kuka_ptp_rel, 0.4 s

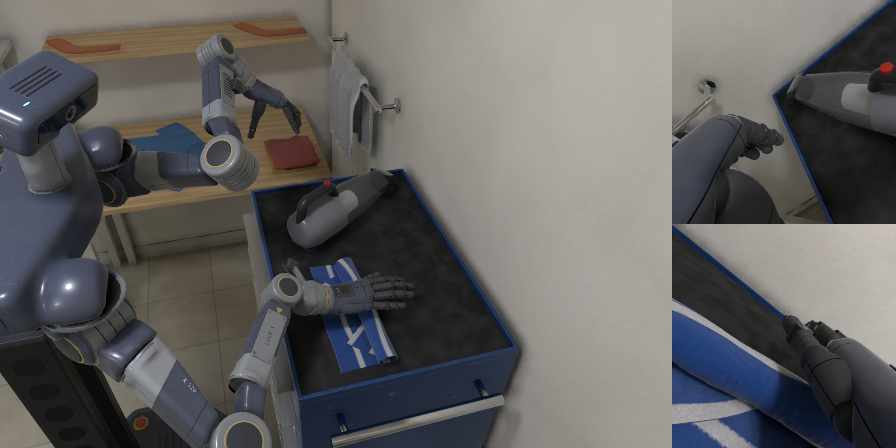R joints 42 64 -93 105 4 -66 73, 589 -111 950, 46 1 -89, 89 3 46, 29, tips 56 104 75, 26 143 97, 4 153 102, -18 145 97, -40 122 87. L joints -25 108 60 98 -76 -107 -70, 463 333 1178, 0 0 -100, -100 1 0, 96, tips 15 12 123, 21 -106 124, 4 -106 125, -13 -107 122, -28 -104 102. Torso joints 564. Base. Camera 324 -809 1826, 20 74 -64, 97 -25 0

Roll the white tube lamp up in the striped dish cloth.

R: PTP_REL {A1 0.43, A2 -2.28, A3 -2.20, A4 -2.71, A5 -3.50, A6 3.46, A7 1.67}
R: GRIP(29.3)
R: SET_little({little_x 0.3, little_y 0.8, little_z -0.3})
L: PTP_REL {A1 0.02, A2 0.06, A3 -0.04, A4 -0.23, A5 -0.03, A6 0.00, A7 0.17}
SET_torso({t1 -1.0})
